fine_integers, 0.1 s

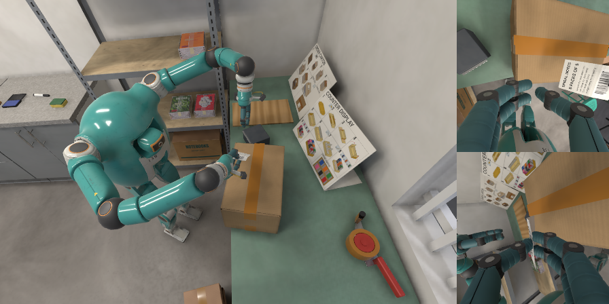R 564 3 316, 0 81 -59, 0 -59 -81, 0, tips 0 -7 144, 12 5 146, -12 5 145. L 523 188 323, 7 -28 -96, 24 -93 29, 4, tips 0 12 143, 12 -9 145, -12 -10 145. Base. Camera 812 -464 1015, -32 54 -78, 91 42 -9
56435,291,31574,-21989,-23,6,0,0,-671,14441,1152,490,14550,-1151,467,14548,52253,18759,32258,28251,3569,534,428,0,1203,14340,1152,-918,14502,-1151,-952,14485,0,0,0

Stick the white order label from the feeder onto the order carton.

57149,-1087,31374,-21975,-886,446,10,0,1648,13045,1151,-1136,13703,-1151,-1371,13576,52567,16595,32567,27991,3413,553,1165,0,1530,14529,1151,-1414,14632,-1152,-1307,14590,19,0,-1
